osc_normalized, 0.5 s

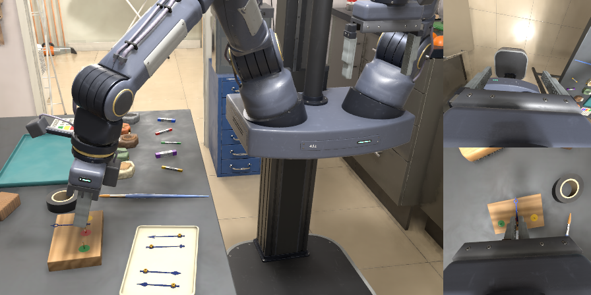R 449 -609 52, -3 -26 -97, -99 11 0, 5. L 373 -62 255, 0 0 -100, 0 -100 0, 110. Camera 1091 -516 484, -88 20 -44, 21 98 1

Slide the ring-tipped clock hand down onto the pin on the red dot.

[0.002, 0.000, -0.030, 0.000, 0.000, 0.000, 0.90, 0.000, 0.000, 0.000, 0.000, 0.000, 0.000, -1.00]
